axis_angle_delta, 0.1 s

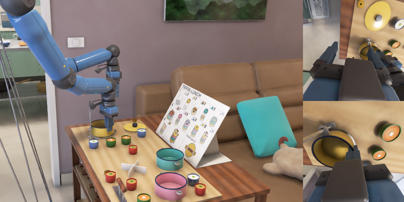R 481 85 862, -1 1 -100, 32 -95 -1, 4. L 559 258 995, 0 0 -100, 0 -100 0, 94. Base. Camera 3 -1484 1539, 39 87 -31, 91 -40 3

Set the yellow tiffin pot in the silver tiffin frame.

right position: 0.0 0.0 -0.3; gripper: 1.8
left position: 0.0 0.0 0.0
base: 0.0 0.0 0.0
